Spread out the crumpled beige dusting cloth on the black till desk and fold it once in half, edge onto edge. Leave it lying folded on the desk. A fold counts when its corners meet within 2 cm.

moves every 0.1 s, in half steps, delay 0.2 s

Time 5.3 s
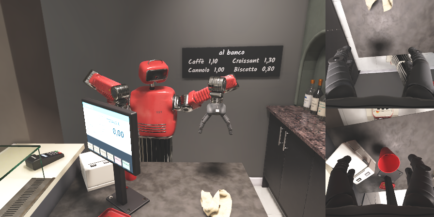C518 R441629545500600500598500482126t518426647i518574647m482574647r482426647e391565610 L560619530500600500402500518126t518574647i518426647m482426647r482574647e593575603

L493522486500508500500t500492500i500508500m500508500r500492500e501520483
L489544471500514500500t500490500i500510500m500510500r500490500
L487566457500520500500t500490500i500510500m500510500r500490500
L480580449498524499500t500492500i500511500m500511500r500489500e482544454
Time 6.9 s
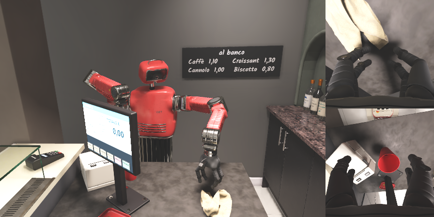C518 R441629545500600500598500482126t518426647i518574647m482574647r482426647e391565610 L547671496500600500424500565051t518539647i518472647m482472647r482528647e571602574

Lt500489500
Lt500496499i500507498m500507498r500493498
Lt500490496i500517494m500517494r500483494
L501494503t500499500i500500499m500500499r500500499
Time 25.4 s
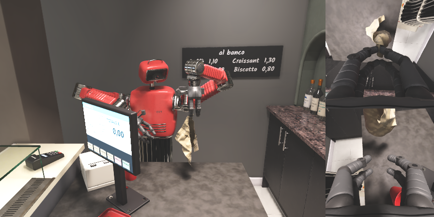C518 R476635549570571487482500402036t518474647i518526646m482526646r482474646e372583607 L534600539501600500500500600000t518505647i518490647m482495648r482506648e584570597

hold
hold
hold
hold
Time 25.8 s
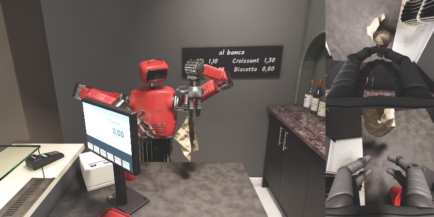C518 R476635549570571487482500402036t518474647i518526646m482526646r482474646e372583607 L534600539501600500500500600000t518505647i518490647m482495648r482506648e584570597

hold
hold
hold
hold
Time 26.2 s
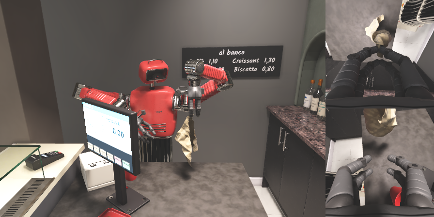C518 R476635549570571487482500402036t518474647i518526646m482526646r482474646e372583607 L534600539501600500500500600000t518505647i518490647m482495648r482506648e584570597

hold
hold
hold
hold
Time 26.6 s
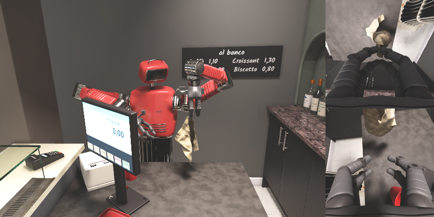C518 R476635549570571487482500402036t518474647i518526646m482526646r482474646e372583607 L534600539501600500500500600000t518505647i518490647m482495648r482506648e584570597

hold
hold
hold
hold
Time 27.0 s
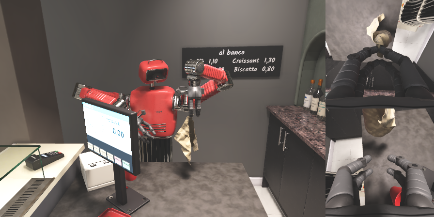C518 R476635549570571487482500402036t518474647i518526646m482526646r482474646e372583607 L534600539501600500500500600000t518505647i518490647m482495648r482506648e584570597

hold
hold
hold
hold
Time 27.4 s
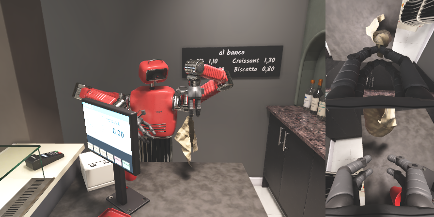C518 R476635549570571487482500402036t518474647i518526646m482526646r482474646e372583607 L534600539501600500500500600000t518505647i518490647m482495648r482506648e584570597

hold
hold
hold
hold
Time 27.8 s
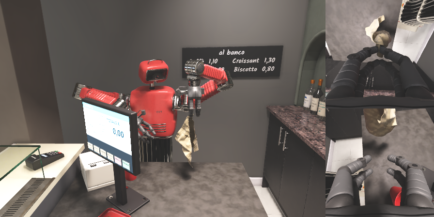C518 R476635549570571487482500402036t518474647i518526646m482526646r482474646e372583607 L534600539501600500500500600000t518505647i518490647m482495648r482506648e584570597

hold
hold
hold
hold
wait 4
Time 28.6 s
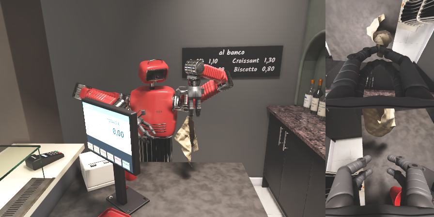C518 R476635549570571487482500402036t518474647i518526646m482526646r482474646e372583607 L534600539501600500500500600000t518505647i518490647m482495648r482506648e584570597

R507496503503506499500t500501500
R514496504505516498500t500503499i500496499m500496499r500504499
R526494505508528497500t500507498i500491498m500491498r500509498
R537494506512540497500t500500501i500500501m500500501r500500501
R546492506515550492500t500498501i500503501m500503501
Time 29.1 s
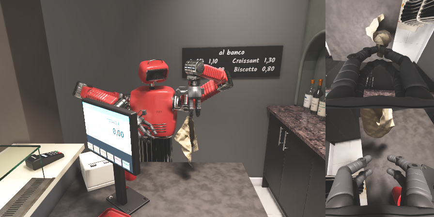C518 R478635549569570484474503403032t518476646i518524646m482524646r482476646e373581608 L534600539501600500500500600000t518505647i518490647m482495648r482506648e584570597

R549492507517554488500r500496501e576414526
R549492507516554485500i500502500m500502500e590412533
R551494508515554483500e614406544
R551494508515552478500
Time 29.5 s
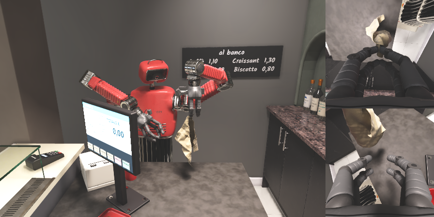C518 R488634549565569468443516420034t518475647i518525647m482525647r482475647e384566612 L534600539501600500500500600000t518505647i518490647m482495648r482506648e584570597

R549492507514552475500
R547492504512550475500
R540494503509544476500
R530494503505532480500
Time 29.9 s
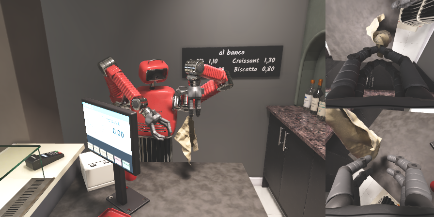C518 R498633550560563451422535448034t518475647i518525646m482525646r482475646e411548623 L534600539501600500500500600000t518505647i518490647m482495648r482506648e584570597

R518496504503520488500
R508496502501508494500
R504498502
hold
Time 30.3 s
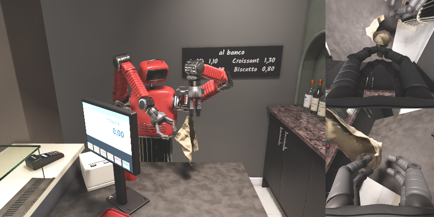C518 R504632550556558441418546467034t518475647i518525646m482525646r482475646e432543632 L534600539501600500500500600000t518505647i518490647m482495648r482506648e584570597

hold
hold
hold
hold
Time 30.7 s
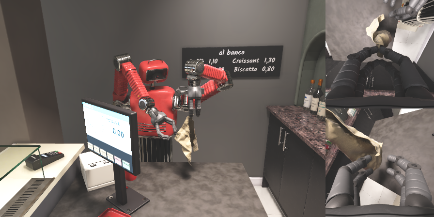C518 R504632550557557441418547467034t518475647i518525646m482525646r482475646e433543633 L534600539501600500500500600000t518505647i518490647m482495648r482506648e584570597

R504502495
R512508488
R520518481502500501500
R523522475
R519518478
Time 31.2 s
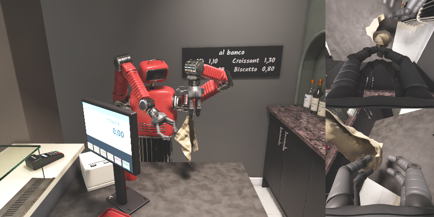C518 R505633549557557441418547467034t518475647i518525646m482525646r482475646e434544631 L534600540501600500500500600000t518505647i518490647m482495648r482506648e584570597

R514512484
R508504493
hold
hold
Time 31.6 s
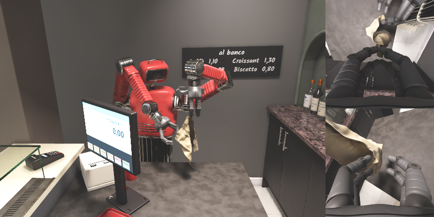C518 R509637544557558441418547467034t518475647i518525646m482525646r482475646e437548626 L534600539501600500500500600000t518505647i518490647m482495648r482506648e584570597

Rt500502500i500499500m500499500r500501500
Rt500505500i500495500m500495500r500505500
Rt500505500
Rt500505500i500495500m500495500r500505500
Rt500505500i500495500m500495500r500505500
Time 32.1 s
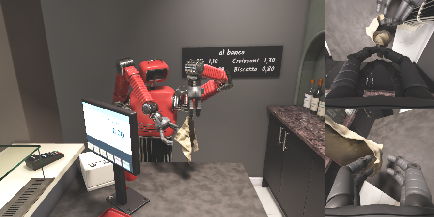C518 R510638544557558441418547467031t518477647i518524646m482524646r482477646e438548626 L534600539501600500500500600000t518505647i518490647m482495648r482506648e584570597

Rt500505500i500495500m500495500r500505500
Rt500505500i500495500m500495500r500505500
Rt500505500i500495500m500495500r500505500
Rt500505500i500495500m500495500r500505500
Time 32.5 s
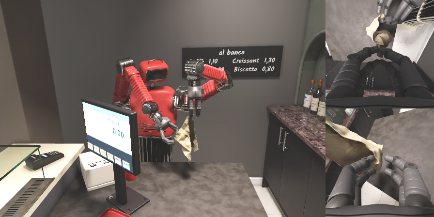C518 R510638544557558441418547467020t518483647i518518647m482518646r482482646e438548626 L534600539501600500500500600000t518505647i518490647m482495648r482506648e584570597

Rt500505500i500495500m500495500r500505500
Rt500505500i500495500m500495500r500505500
Rt500505500i500495500m500495500r500505500
Rt500504500i500495500m500495500r500505500
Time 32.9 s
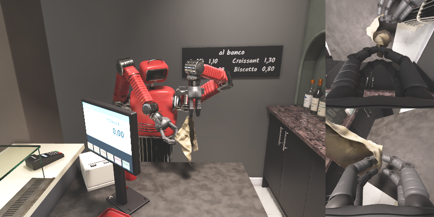C518 R510638544557558441418547467006t518490647i518512647m482512647r482488647e438548626 L534600539501600500500500600000t518505647i518490647m482495648r482506648e584570597

Rt500505500i500495500m500495500r500505500
Rt500506499i500494499m500495500r500505500
Rt500506499i500493499m500494500r500506500
Rt500504498i500496498m500495499r500505499
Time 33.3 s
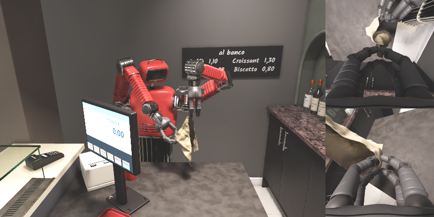C518 R510638544557558441418547467000t518494648i518509648m482507648r482493648e438548626 L534600539501600500500500600000t518505647i518490647m482495648r482506648e584570597

Rt500508497i500490496m500491496r500509496
Rt500511495i500486494m500488494r500512494
hold
R499496502
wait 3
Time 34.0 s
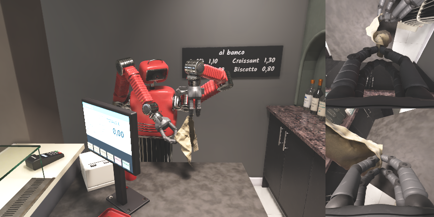C518 R510638544557558441418547467000t518495648i518509648m482506648r482495648e438548626 L534600539501600500500500600000t518505647i518490647m482495648r482506648e584570597

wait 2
R496496505499498506500 L502498505499502502500
R491494509499494513500 L503502508
R488492516499486522500 L508506515500502500500
R482490525501480531500 L512510521500502500500
R475486530503472541500e438494491 L515514525500504500500
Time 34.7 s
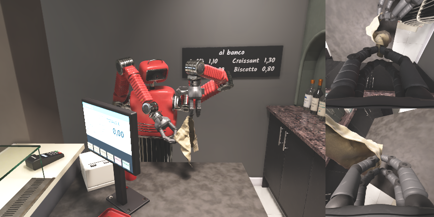C518 R509637544555560442417543465000t518495648i518509648m482506648r482495648e437548627 L534601540500600500501500600000t518505647i518490647m482495648r482506648e585570598

R471482533504466548500e409508469 L517520530500506500500
R468476531503462550500e401526452 L517524530
R466472531504460548500 L517526530500504500500
R470472532508458545500 L517528530500506500500
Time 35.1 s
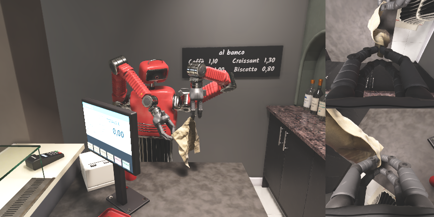C518 R504636551546575453416519449000t518495648i518509648m482506648r482495648e425547624 L537604545500600500504500600000t518505647i518490647m482495648r482506648e590573601

R475470535512454545500 L515530534
R480472533514452542500 L512532532502504501500
R481472531516452541500 L508532530502506501500
R486472531518452537500e524518480 L507532532500506500500
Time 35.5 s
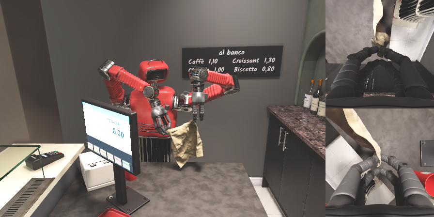C518 R497631557532589466431498428000t518495648i518509648m482506648r482495648e412553616 L540610550500600500507500600000t518505647i518490647m482495648r482506648e597578604

R490474531520452533500e534516483 L505530533499504502500e524518520
R493476525520456529500e534516483 L504526530499504502500
R495480520517464521500e532516484 L502520523500504500500
R496486514513474515500 L500514515
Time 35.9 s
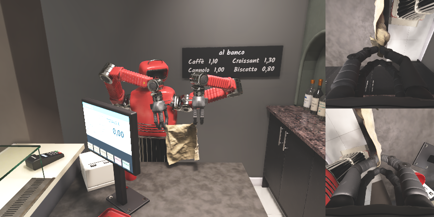C518 R493626563514598486462492408000t518495648i518509648m482506648r482495648e416557612 L542618557500600500511500599000t518505647i518490647m482495648r482506648e603583608

R498492510508484510500 L499506511502502501500
L499500506
hold
R499496502500500500500
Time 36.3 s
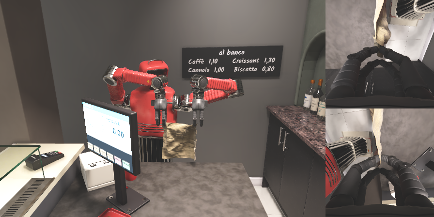C518 R492622567501600499486499401000t519496648i518509648m482506648r482495648e421560610 L542622561500600500513500599000t518505647i518490647m482495648r482506648e605585610

hold
hold
R500498500
hold
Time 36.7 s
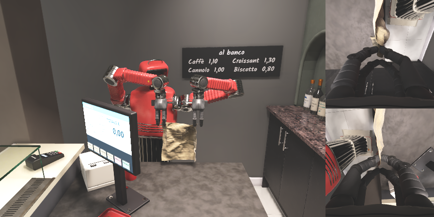C518 R492622568500600500487500401000t519496648i518509648m482506648r482495648e421560610 L542622561499600500513500599000t518505647i518490647m482495648r482506648e605586610

L502498501
hold
hold
hold
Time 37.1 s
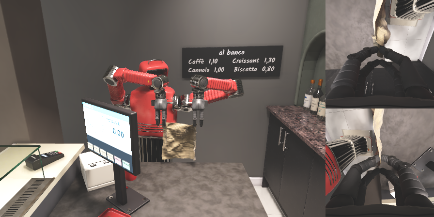C518 R492622568500600500487500401000t519496648i518509648m482506648r482495648e421560609 L542622561499600500513500599000t518505647i518490647m482495648r482506648e605586610

hold
hold
R507506499 L507504499
R516516494 L519516493
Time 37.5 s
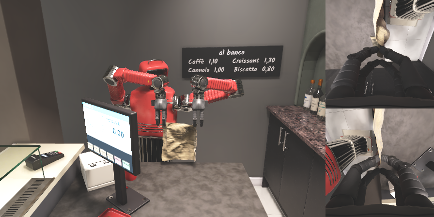C518 R492622568500600500487500401000t519496648i518509648m482506648r482495648e421560609 L542622561499600500513500599000t518505647i518490647m482495648r482506648e605586610

R529532485 L534532485498498499500
R536546475 L541546473
R532556460e542540475 L535556459
R518560447e537544473 L521560446
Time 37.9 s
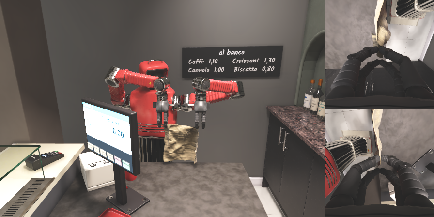C518 R495626566500600500487500401000t519496648i518509648m482506648r482495648e424562608 L546626559500600500513500599000t518505647i518490647m482495648r482506648e607589611

R503560437 L505560436
R491558434 L492558432
R485558432e508568464 L485558432
R485558433496500500500e506568468 L485558433e464498455
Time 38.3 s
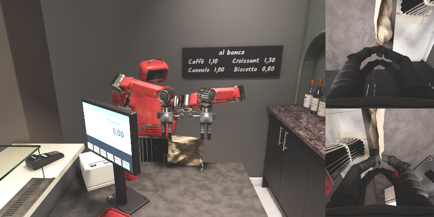C518 R499639555500600500487500401000t519496648i518509648m482506648r482495648e432572602 L551639548500600500512500599000t518505647i518490647m482495648r482506648e607593607

R485556438493500501500e508556477 L485556438498500499500e465498457
R484556444493500501500e512546484 L483554441
R484554449491498500500 L483554446
R482558448488498501500 L481558447
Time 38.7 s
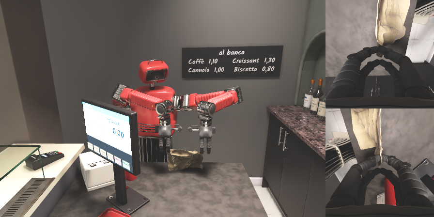C518 R496652540500600498487498401000t519496648i518509648m482506648r482495648e434586595 L548652534500600500512500599000t518505647i518490647m482495648r482506648e599593598

R481556447486500502500e499550484 L481556447
R481556451488500503500 L480554449
R481548456488500501500 L482548454
R481542460488500501500 L482542458
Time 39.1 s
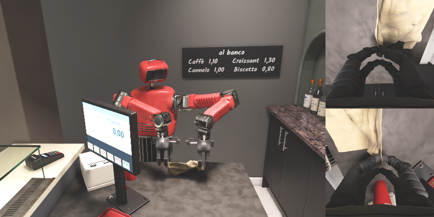C518 R492663530499600493488492401000t519496648i518509648m482506648r482495648e436596592 L545663523500600500513500599000t518505647i518490647m482495648r482506648e591596588

R481536465488500501500 L481536465
R483532470488500501500e492530494 L479532468
R481530469488500501500e487532494 L479530468
R480528471488500501500e489524495 L480528471
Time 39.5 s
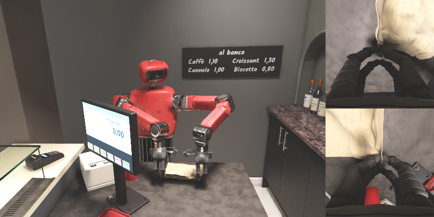C518 R488674520498599485488484402000t519496648i518510648m482506648r482495648e436604590 L541674513500600500513500599000t518505647i518490647m482495648r482506648e583601581

R482522476490500502500e495516497 L482522476
R488518483493500501500e496512500 L488516483
R495506491496500500500 L493504490
L499500497
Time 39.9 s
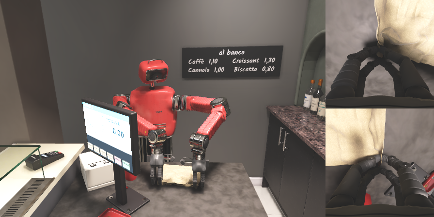C518 R484682513497597476488476404000t519496648i518509648m482506648r482495648e434609589 L536682506500600500512500599000t518505647i518490647m482495648r482506648e575605576

hold
hold
R499498502
hold
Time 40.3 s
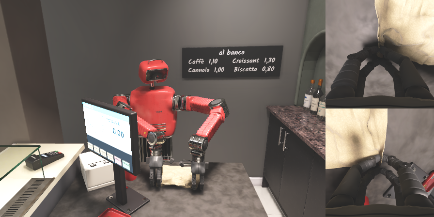C518 R483683511497597474488474404000t519496648i518510648m482506648r482495648e434610589 L535683504500600500512500599000t518505647i518490647m482495648r482506648e574605575

hold
hold
hold
hold
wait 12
